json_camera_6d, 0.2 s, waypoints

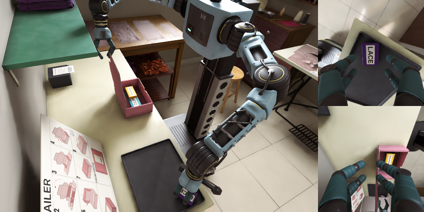R -279 -262 917, -3 87 50, 91 -19 38, 23, tips 19 -20 131, 19 19 131, -19 20 131, -19 -20 131. L 100 295 635, -7 70 71, -59 54 -60, 64, tips 19 40 131, 19 -41 131, -19 -41 131, -19 41 131. Base. Camera 1517, 7 -70 -71
{"right": {"position": [-0.279, -0.262, 0.917], "rotation": [-0.418, -0.461, 0.783, 0.908, -0.185, 0.376], "gripper": 0.023, "thumb": [0.019, -0.020, 0.131], "index": [0.019, 0.019, 0.131], "middle": [-0.019, 0.020, 0.131], "ring": [-0.019, -0.020, 0.131]}, "left": {"position": [0.100, 0.295, 0.635], "rotation": [0.805, 0.460, -0.374, -0.588, 0.542, -0.600], "gripper": 0.064, "thumb": [0.019, 0.040, 0.131], "index": [0.019, -0.041, 0.131], "middle": [-0.019, -0.041, 0.131], "ring": [-0.019, 0.041, 0.131]}, "base": [0.000, 0.000, 0.000]}

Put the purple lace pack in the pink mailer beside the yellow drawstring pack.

{"right": {"position": [-0.280, -0.262, 0.917], "rotation": [-0.418, -0.460, 0.783, 0.908, -0.186, 0.375], "gripper": 0.024, "thumb": [0.019, -0.021, 0.131], "index": [0.019, 0.020, 0.131], "middle": [-0.019, 0.020, 0.131], "ring": [-0.019, -0.020, 0.131]}, "left": {"position": [0.099, 0.298, 0.640], "rotation": [0.805, 0.460, -0.374, -0.589, 0.542, -0.600], "gripper": 0.065, "thumb": [0.019, 0.040, 0.131], "index": [0.019, -0.041, 0.132], "middle": [-0.019, -0.041, 0.132], "ring": [-0.019, 0.041, 0.131]}, "base": [0.000, 0.000, 0.000]}
